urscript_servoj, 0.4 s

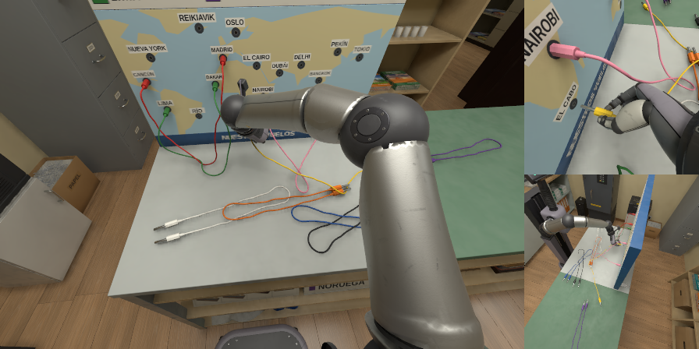R joints 126 6 43 75 100 60 0, 655 -27 92, 71 32 -63, -6 -86 -50, 4, tips 14 27 104, 13 50 105, 6 38 53, -8 36 47. Torso joints 669. Base. Head -6 49. Camera 129 -9 489, 66 -7 -75, -10 -99 0
servoj([2.1935, 0.0995, 0.7435, 1.3059, 1.7453, 1.0432, -0.0023])
rq_move(241)
set_thumb([0.014, 0.027, 0.104])
set_index([0.013, 0.050, 0.105])
set_middle([0.006, 0.038, 0.053])
set_ring([-0.008, 0.036, 0.047])
set_torso([0.669])
set_base([0.000, 0.000, 0.0000])
set_head([-0.1001, 0.8504])

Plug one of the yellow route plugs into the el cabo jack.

servoj([2.1493, 0.0833, 0.7566, 1.2070, 1.7690, 1.0606, -0.0738])
rq_move(255)
set_thumb([0.013, 0.034, 0.102])
set_index([0.014, 0.042, 0.103])
set_middle([0.006, 0.038, 0.054])
